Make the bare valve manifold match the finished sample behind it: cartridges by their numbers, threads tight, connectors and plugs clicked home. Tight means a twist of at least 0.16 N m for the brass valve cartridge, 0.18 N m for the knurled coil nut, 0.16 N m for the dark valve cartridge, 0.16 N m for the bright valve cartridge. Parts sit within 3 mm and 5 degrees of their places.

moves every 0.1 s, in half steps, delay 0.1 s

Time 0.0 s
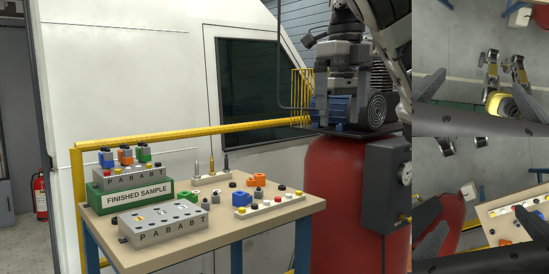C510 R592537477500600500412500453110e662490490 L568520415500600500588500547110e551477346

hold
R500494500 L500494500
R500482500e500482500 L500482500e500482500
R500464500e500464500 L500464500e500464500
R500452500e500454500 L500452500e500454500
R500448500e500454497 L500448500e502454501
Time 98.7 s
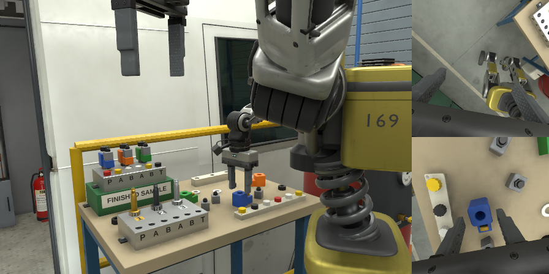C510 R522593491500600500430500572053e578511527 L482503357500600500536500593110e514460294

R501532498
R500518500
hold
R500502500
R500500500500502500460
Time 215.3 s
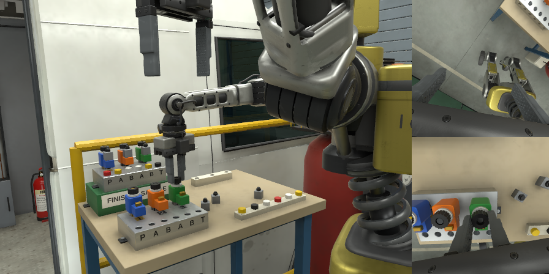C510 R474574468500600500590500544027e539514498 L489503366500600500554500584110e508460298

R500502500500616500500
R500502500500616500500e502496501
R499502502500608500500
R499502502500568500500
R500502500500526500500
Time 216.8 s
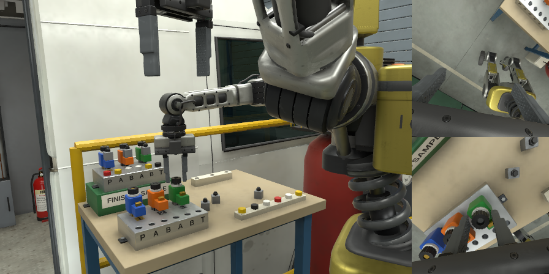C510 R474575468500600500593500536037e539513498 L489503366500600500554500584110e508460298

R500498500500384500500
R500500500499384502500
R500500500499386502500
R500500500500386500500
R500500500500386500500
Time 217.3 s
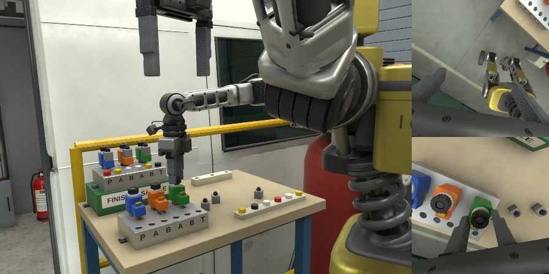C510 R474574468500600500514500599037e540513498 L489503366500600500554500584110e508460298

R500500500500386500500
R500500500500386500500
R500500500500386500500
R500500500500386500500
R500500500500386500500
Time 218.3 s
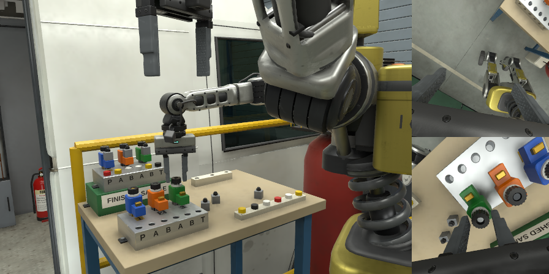C510 R474574468500600500408500460037e539512498 L489503366500600500554500584110e508460298

R500500500500386500500
R500500500500386500500
R500500500500394500483
R500500500500434500500
R500502500501484498500
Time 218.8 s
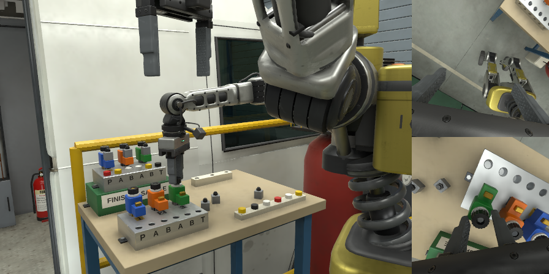C510 R474574468500600500484500401027e540512498 L489503366500600500554500584110e508460298

R500502500501544498500
R500502500500590500500
R502502501500610500492e503494502
R500502500500614500500
R500502500500614500500
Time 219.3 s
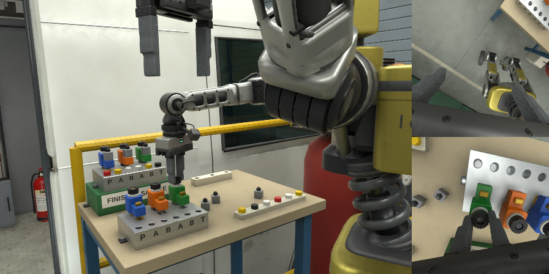C510 R474574468500600500430500428027e539512498 L489503366500600500554500584110e508460298

R500502500500614500500
R500502500500616500500
R500502500500616500500
R500502500500614500500
R500502500500614500500
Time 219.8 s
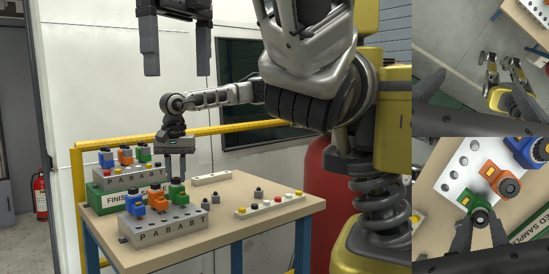C510 R474574468500600500403500526027e539512498 L489503366500600500554500584110e508460298

R500502500500614500500
R500502500500614500500
R500502500500616500500
R500502500500616500500
R500502500500614500500
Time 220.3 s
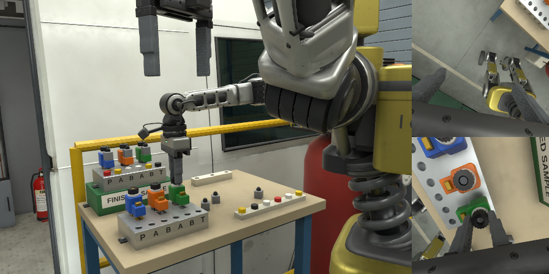C510 R474574468500600500476500597027e539513498 L489503366500600500554500584110e508460298

R500502500500614500500
R500502500500614500500
R500502500500614500500
R500502500500616500500e502494501
R500502500500616500500
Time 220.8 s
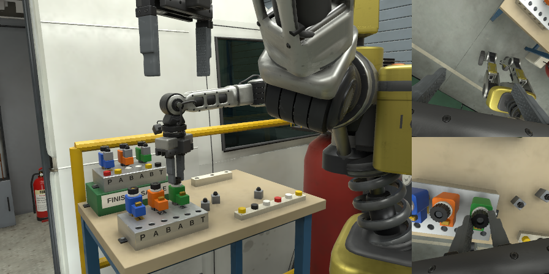C510 R474574468500600500573500569027e539513498 L489503366500600500554500584110e508460298

R500502500500614500500
R500500500500614500500
R500500500500614500500
R499500502500608500500
R499500502500568500500
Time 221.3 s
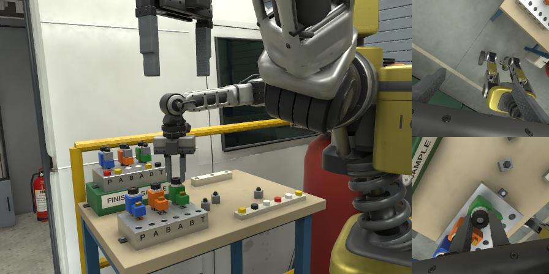C510 R474575468500600500596500471027e540514498 L489503366500600500554500584110e508460298

R500500500500526500500
hold
hold
R500500500500498500510
R500500500500490500500
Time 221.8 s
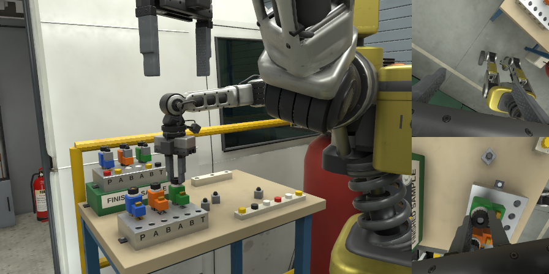C510 R474575468500600500588500452027e540514498 L489503366500600500554500584110e508460298

R500500500500452500500
R500500500500410500500
R500500500500390500500
R500500500500386500500
R500500500500386500500
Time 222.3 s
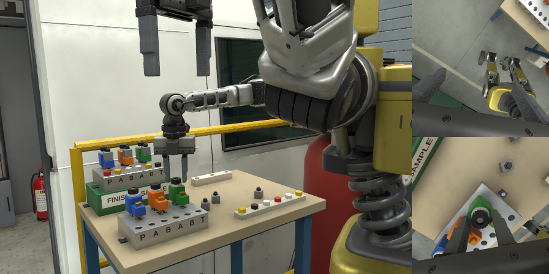C510 R474575468500600500599500516037e539514498 L489503366500600500554500584110e508460298

R500500500500386500500
R500500500500386500500
R500500500500384500500
R500500500500384500500
R500500500500386500500
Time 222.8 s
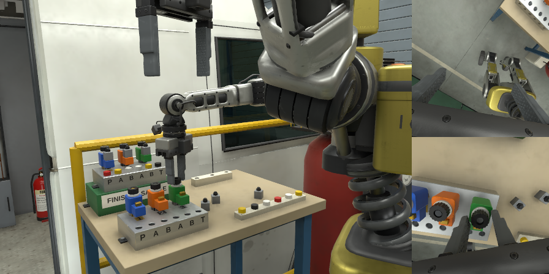C510 R474575468500600500534500594037e539513498 L489503366500600500554500584110e508460298

R500500500500386500500
R500500500499386502500
R500500500499386502500
R499500502500386500500
R499500502500384500500
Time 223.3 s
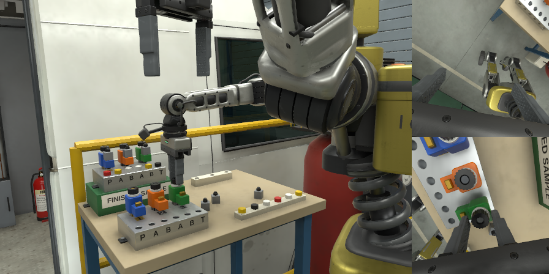C510 R474575468500600500427500569037e540513498 L489503366500600500554500584110e508460298

R500500500500384500500
R500500500500386500500
R500500500500386500500
R500500500500386500500
R500500500500386500500
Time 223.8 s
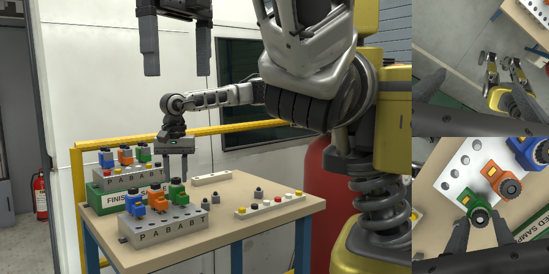C510 R474575468500600500405500470037e540513498 L489503366500600500554500584110e508460298

R500500500500386500500
R500500500500386500500
R500500500500384500500
R501500498500392500483
R501500498500434500500
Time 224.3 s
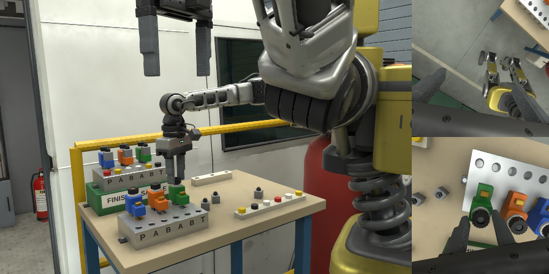C510 R474575468500600500469500405037e539513498 L489503366500600500554500584110e508460298

R500500500500484500500
R502502501500544500500e502496501
R502502501500590500500
R500502500500610500492
R500502500500616500500
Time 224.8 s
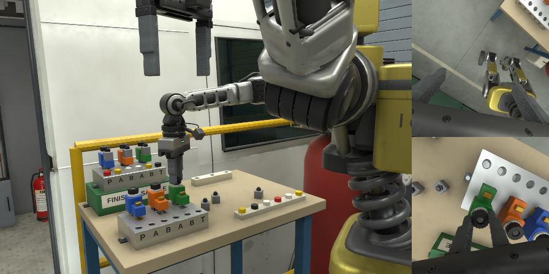C510 R474575468500600500447500415026e539512498 L489503366500600500554500584110e508460298

R500502500500616500500
R500502500500614500500
R500502500500614500500
R500502500500614500500
R500502500500614500500e502498501
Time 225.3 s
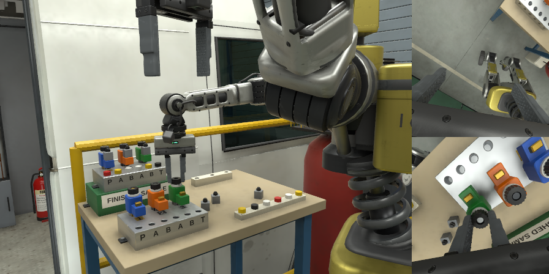C510 R474575468500600500400500505026e539513498 L489503366500600500554500584110e508460298

R500502500500614500500
R500502500500616500500
R500502500500616500500
R500502500500614500500
R500502500500614500500
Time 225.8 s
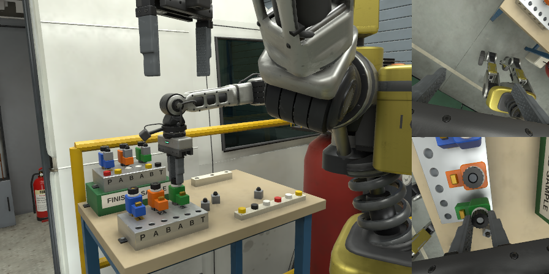C510 R474575468500600500456500590026e539513498 L489503366500600500554500584110e508460298

R500502500500614500500
R500502500500614500500
R500502500500616500500
R499502502500616500500
R499502502500614500500e500496500
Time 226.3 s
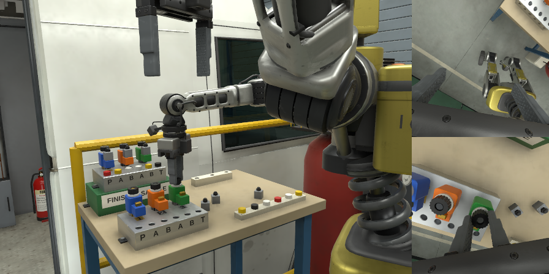C510 R474575468500600500557500582026e540514498 L489503366500600500554500584110e508460298

R499502502500614500500
R499500502500616500500
R499500502500616500500
R499500502500614500500
R499500502500606500500
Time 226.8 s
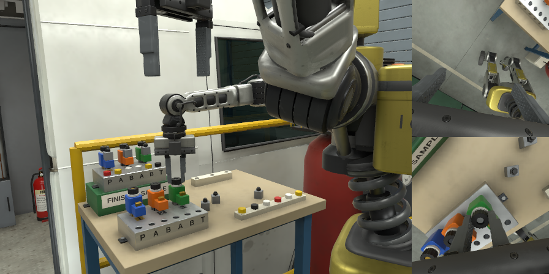C510 R474575468500600500600500491026e539514498 L489503366500600500554500584110e508460298

R499500502500568500500
R500500503500526500500
hold
hold
R499500502500498500510
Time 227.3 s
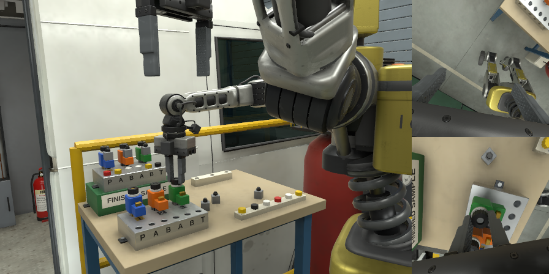C510 R474575468500600500588500452026e540515498 L489503366500600500554500584110e508460298

R499500502500490500500
R500500500500452500500
R501500498500410500500
R501500498500390500500
R500500500500386500500
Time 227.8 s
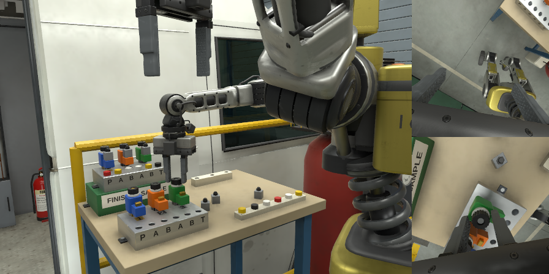C510 R474575468500600500600500495036e540514498 L489503366500600500554500584110e508460298

R500500500500386500500
R500500500500386500500
R500500500500384500500
R500500500500384500500
R500500500500386500500
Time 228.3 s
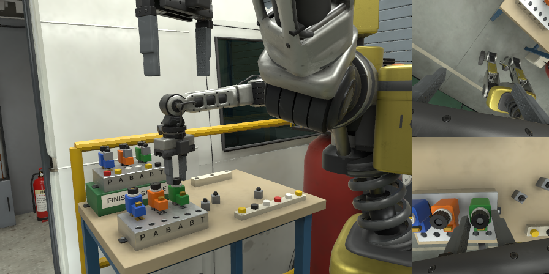C510 R474575468500600500553500585036e539514498 L489503366500600500554500584110e508460298

R500500500499386502500
R498500499499386502500
R500500500500386500500
R500500500500386500500
R500500500500386500500
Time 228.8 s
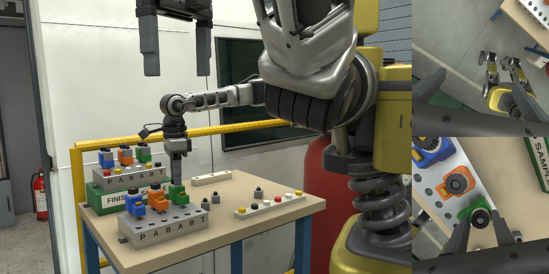C510 R474575468500600500452500588036e540513498 L489503366500600500554500584110e508460298

R499500502500386500500
R500500500500386500500
R500500500500386500500
R500500500500384500500
R500500500500384500500
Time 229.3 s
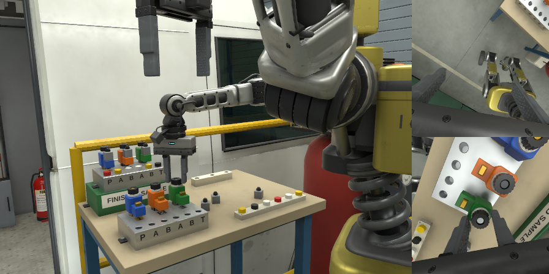C510 R474575468500600500400500502036e539513498 L489503366500600500554500584110e508460298

R500500500500386500500
R500500500500386500500
R500500500500386500500
R500500500500386500500
R500500500500394500483
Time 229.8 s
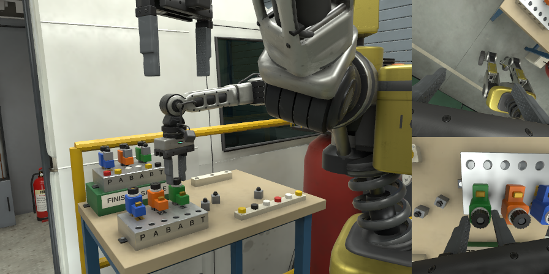C510 R474575468500600500450500413036e539513498 L489503366500600500554500584110e508460298

R500500500500432500500
R502500501500484500500
R502500501500544500500e502494501
R502500501500590500492
R500500500500612500500
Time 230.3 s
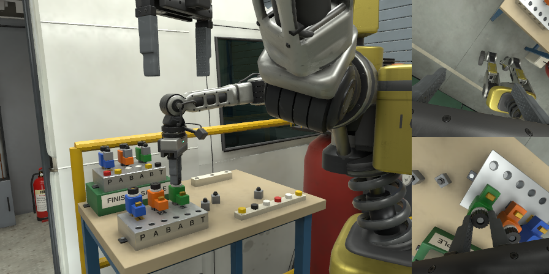C510 R474575468500600500466500406027e539512498 L489502366500600500554500584110e508459298

R500500500500616500500
R500500500500614500500
R500500500500614500500
R500500500500616500500
R500500500500616500500
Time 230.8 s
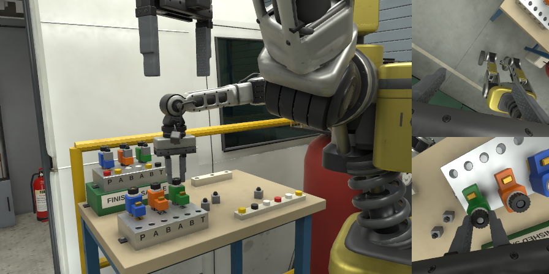C510 R474575468500600500401500484027e539513498 L489503366500600500554500584110e508460298

R500500500500614500500
R500500500500614500500e502498501
R500500500500614500500
R500500500500614500500
R500500500500614500500
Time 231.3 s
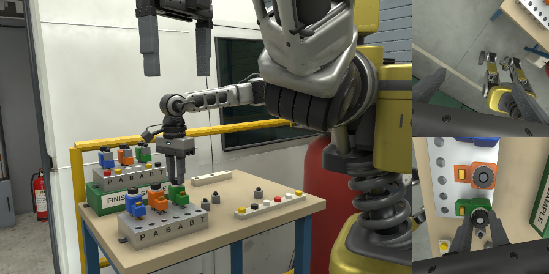C510 R474575468500600500438500578027e539513498 L489503366500600500554500584110e508460298

R500500500500616500500
R499500502500616500500
R499500502500614500500
R499500502500614500500e502498501
R499500502500616500500
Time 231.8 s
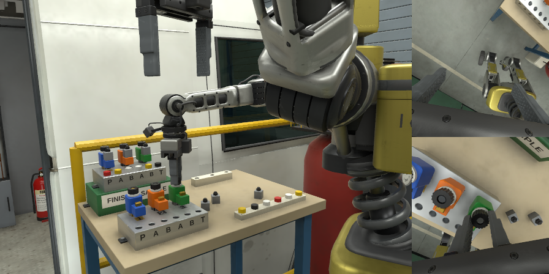C510 R474575468500600500538500593027e539514498 L489503366500600500554500584110e508460298

R499500502500616500500
R499500502500614500500
R500500500500616500500
R500500500500616500500
R501500498500618500500
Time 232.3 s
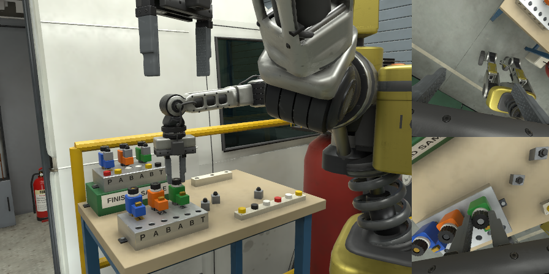C510 R474575468500600500599500513028e540515498 L489503366500600500554500584110e508460298

R500500500500610500500
R500500500500570500500
hold
R500500500500508500500
hold
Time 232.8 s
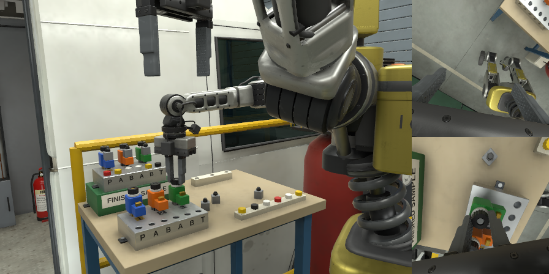C510 R474575468500600500588500453027e540515498 L489503366500600500554500584110e508460298

hold
R500500500500500500510
hold
hold
hold
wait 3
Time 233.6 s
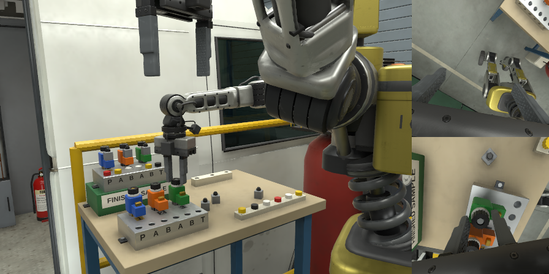C510 R474575468500600500588500452037e540515498 L489503366500600500554500584110e508460298

hold
R500490500
R500480500
R499476502
R502478507500496500500
R511486534500480500500
R525498561500462500503
